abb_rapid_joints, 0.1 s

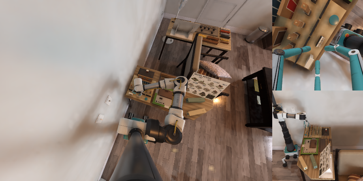R joints 86 15 -115 116 74 -69 -67, 411 64 135, 0 0 -100, -99 14 0, 46, tips 0 -29 200, 26 14 200, -26 14 200. Torso joints 509. Base. Camera 31 5 1212, 35 7 -93, 20 -98 0
MoveAbsJ [86.0,15.1,-114.7,116.0,74.4,-69.2,-67.1], vmax, fine, tool0;
g_MoveTo 45.8;
Set_thumb [0.0,-29.2,199.7];
Set_index [25.5,14.4,199.5];
Set_middle [-25.6,14.4,199.5];
Set_torso [509.1];
Set_base [0.0,0.0,0.0];

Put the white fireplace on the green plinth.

MoveAbsJ [82.1,6.8,-114.5,107.5,73.7,-68.8,-66.2], vmax, fine, tool0;
g_MoveTo 46.1;
Set_thumb [0.0,-29.1,199.7];
Set_index [25.0,14.6,199.6];
Set_middle [-25.0,14.6,199.6];
Set_base [0.0,-0.1,0.0];
